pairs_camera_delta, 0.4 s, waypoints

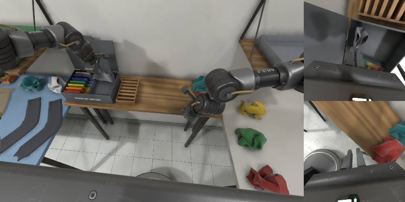R 163 44 649, -15 16 98, 64 -74 22, 13. L -307 -183 789, 3 24 97, -9 97 -23, 4. Base. Head 6 54. Camera 679, 0 -58 -81

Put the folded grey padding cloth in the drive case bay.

R: position x=+0 y=+0 z=+0 | L: position x=-2 y=+30 z=+22 grip=-3 | base forward=+0 left=+0 turn_left=+0.0
